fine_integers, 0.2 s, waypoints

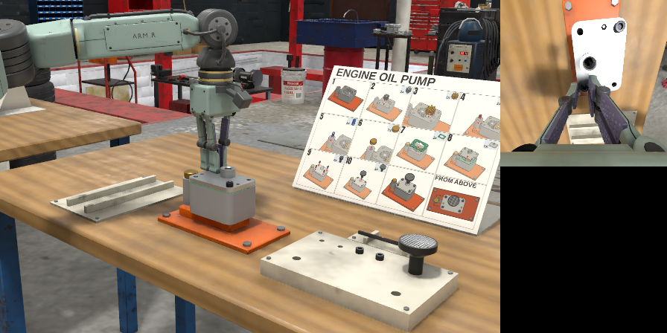R 728 299 116, 0 -1 -100, -94 -35 1, 16. Base. Camera 334 -716 420, 40 87 -28, 91 -41 1
72843,29887,11650,25699,-17919,53,1624,0,0,0

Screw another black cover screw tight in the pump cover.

72797,29976,11650,29472,-10661,86,1627,1,0,0
